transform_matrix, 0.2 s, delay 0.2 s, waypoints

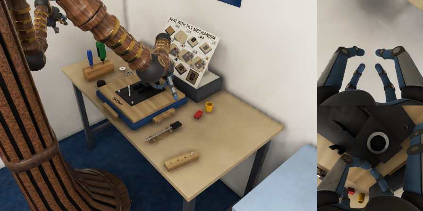R 626 -3 880, -5 0 -100, 100 -8 -5, 8, tips 0 -13 163, 141 0 162, 0 14 163, -139 0 163. L 361 774 1087, 35 66 -67, -17 -65 -74, 53, tips 0 36 179, 36 0 179, 0 -36 179, -36 0 179. Base. Camera -158 -1012 1772, 47 62 -62, 79 -61 -2
right matrix: 0.083 0.995 -0.046 0.626 0.997 -0.083 0.002 -0.003 -0.002 -0.046 -0.999 0.880; gripper: 0.008; thumb: 0.000 -0.013 0.163; index: 0.141 0.000 0.162; middle: 0.000 0.014 0.163; ring: -0.139 0.000 0.163
left matrix: 0.921 -0.172 0.351 0.361 -0.373 -0.655 0.658 0.774 0.117 -0.736 -0.667 1.087; gripper: 0.053; thumb: 0.000 0.036 0.179; index: 0.036 0.000 0.179; middle: 0.000 -0.036 0.179; ring: -0.036 0.000 0.179
base: 0.000 0.000 0.000

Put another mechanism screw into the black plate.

right matrix: 0.082 0.995 -0.051 0.626 0.997 -0.082 0.002 -0.003 -0.002 -0.051 -0.999 0.872; gripper: 0.006; thumb: 0.000 -0.012 0.163; index: 0.144 0.000 0.160; ring: -0.145 0.000 0.159
left matrix: 0.920 -0.170 0.352 0.362 -0.372 -0.660 0.653 0.775 0.121 -0.732 -0.671 1.087; gripper: 0.052; index: 0.036 0.000 0.178; middle: 0.000 -0.036 0.178; ring: -0.036 0.000 0.178
